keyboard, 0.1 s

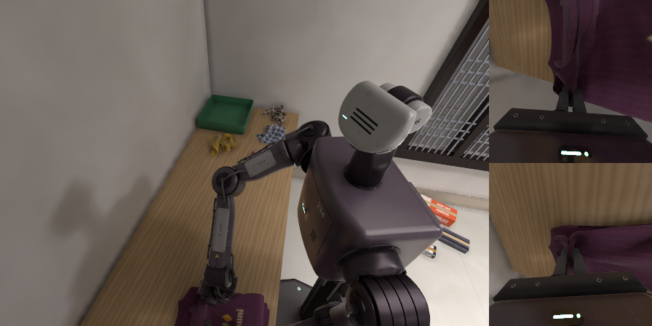R -127 1054 325, -41 91 9, 89 42 -19, 10. L -169 1053 130, -42 91 9, 89 42 -19, 7. Base. Camera 1145, 2 70 71, 100 -2 0

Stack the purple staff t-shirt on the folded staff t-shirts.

R> f3 l1 x4 L> a1 f4 w1 l1 x2
